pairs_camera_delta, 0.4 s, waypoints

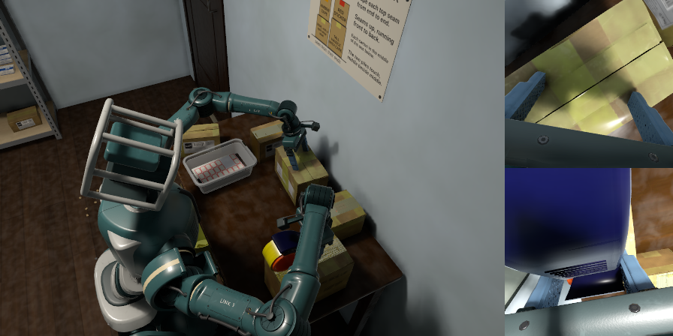R 159 214 1023, 2 69 73, -42 -66 63, 58. L 181 -39 1403, 30 74 60, -42 67 -61, 99. Base. Camera 1895, -2 -68 -73

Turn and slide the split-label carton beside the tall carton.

R: position x=+0 y=+0 z=+0 rotation rx=-0.1 ry=-0.1 rz=+0.1 grip=-10 | L: position x=-35 y=+58 z=-44 rotation rx=+0.2 ry=+14.8 rz=+16.8 grip=+1 | base forward=+0 left=+0 turn_left=+0.0
